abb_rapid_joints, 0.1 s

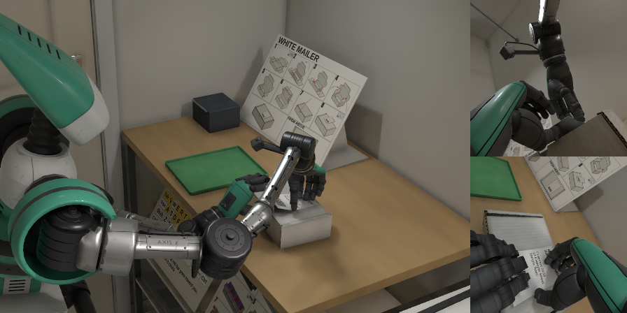R joints 89 19 -61 66 69 -73 -3, 674 -37 901, -4 -4 -100, 72 69 -5, 44, tips 16 17 124, 21 76 126, 4 76 125, -13 78 122, -27 80 109. L joints 40 11 -58 98 -81 -65 87, 610 -22 919, 96 12 -24, -24 -2 -97, 20, tips 15 -27 124, 21 -61 125, 4 -62 125, -12 -62 121, -27 -64 109. Torso joints 166. Base. Camera -95 -1323 1834, 37 80 -48, 91 -41 2
T_ROB_R: MoveAbsJ [89.3,18.7,-61.0,66.4,68.6,-72.7,-2.8], vmax, fine, tool0;
T_ROB_R: g_MoveTo 44.3;
T_ROB_R: Set_thumb [15.6,17.1,124.4];
T_ROB_R: Set_index [21.1,76.5,125.6];
T_ROB_R: Set_middle [4.0,76.4,125.3];
T_ROB_R: Set_ring [-12.6,77.7,121.8];
T_ROB_R: Set_little [-27.0,80.1,109.0];
T_ROB_L: MoveAbsJ [39.7,11.1,-58.2,97.6,-81.3,-64.9,87.0], vmax, fine, tool0;
T_ROB_L: g_MoveTo 20.2;
T_ROB_L: Set_thumb [14.9,-26.6,123.9];
T_ROB_L: Set_index [20.9,-61.5,125.0];
T_ROB_L: Set_middle [4.3,-62.2,125.4];
T_ROB_L: Set_ring [-11.9,-62.3,121.2];
T_ROB_L: Set_little [-27.2,-63.9,109.2];
Set_torso [166.5];
Set_base [0.0,0.0,0.0];

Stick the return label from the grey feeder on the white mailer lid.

T_ROB_R: MoveAbsJ [89.1,18.3,-61.4,65.4,68.7,-73.1,-3.1], vmax, fine, tool0;
T_ROB_R: g_MoveTo 50.7;
T_ROB_R: Set_thumb [14.8,16.9,124.5];
T_ROB_R: Set_index [21.1,80.5,125.7];
T_ROB_R: Set_middle [4.0,83.1,127.8];
T_ROB_R: Set_ring [-12.7,77.5,121.7];
T_ROB_R: Set_little [-27.0,79.9,109.0];
T_ROB_L: MoveAbsJ [38.4,11.6,-58.6,100.3,-81.6,-65.6,85.4], vmax, fine, tool0;
T_ROB_L: g_MoveTo 18.9;
T_ROB_L: Set_thumb [14.7,-27.5,123.6];
T_ROB_L: Set_index [20.9,-61.6,125.0];
T_ROB_L: Set_middle [4.3,-62.3,125.3];
T_ROB_L: Set_ring [-12.9,-62.3,121.2];
T_ROB_L: Set_little [-27.3,-64.4,109.2];
Set_base [-0.1,-0.1,0.0];
